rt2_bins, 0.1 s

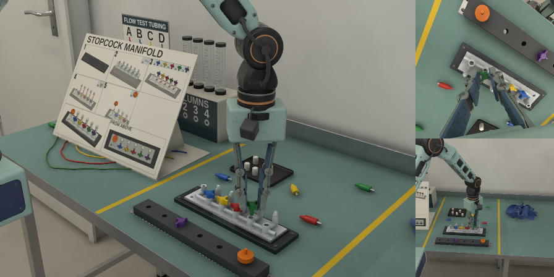R 425 -289 76, -1 0 -100, -72 70 0, 21. Base. Camera -179 -740 520, 67 62 -40, 68 -73 -1

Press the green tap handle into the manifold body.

0 128 128 123 128 128 128 254 128 128 128
